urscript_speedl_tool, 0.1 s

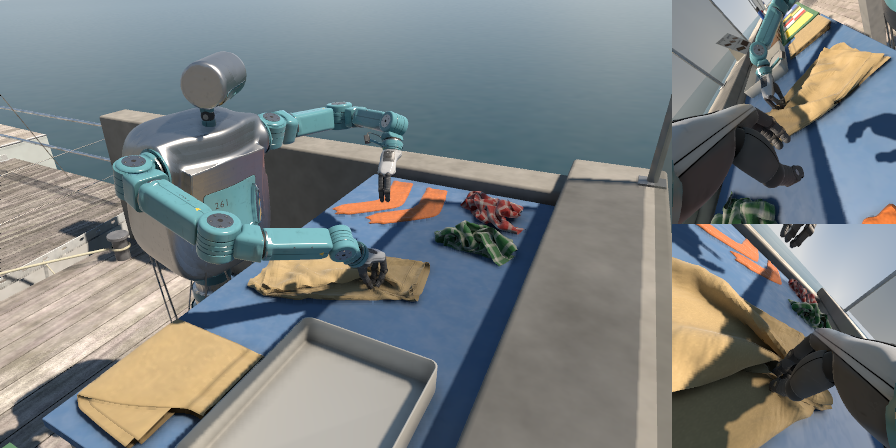R 82 733 1079, 10 99 9, 74 -14 66, 0, tips 16 35 125, 22 50 126, 5 49 126. L 136 599 1365, 0 100 0, 17 0 99, 40, tips 15 -19 124, 21 -74 125, 4 -74 125. Base. Camera 752, -1 46 89, 100 3 0

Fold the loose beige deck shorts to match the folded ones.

speedl(in_tool([0.000, 0.000, 0.000, 0.00, 0.00, 0.00]), a=5) # right
rq_move(255) # right
set_thumb([0.000, 0.000, 0.000]) # right
set_index([0.000, 0.000, 0.000]) # right
set_middle([0.000, 0.000, 0.000]) # right
speedl(in_tool([0.000, 0.000, 0.000, 0.00, 0.00, 0.00]), a=5) # left
rq_move(149) # left
set_thumb([0.000, 0.000, 0.000]) # left
set_index([0.000, 0.000, 0.000]) # left
set_middle([0.000, 0.000, 0.000]) # left
set_base([0.000, 0.000, 0.00])
